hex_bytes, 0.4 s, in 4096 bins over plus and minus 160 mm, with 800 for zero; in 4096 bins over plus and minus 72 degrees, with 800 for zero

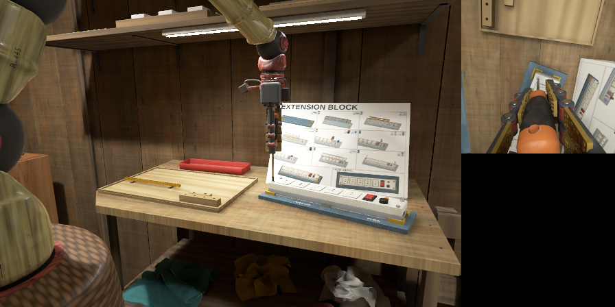R 117 172 880, 2 100 0, 27 -1 96, 27. Base. Camera 1130, 0 21 98, 100 2 0

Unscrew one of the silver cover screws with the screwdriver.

8028058037F9802279FFF800800800
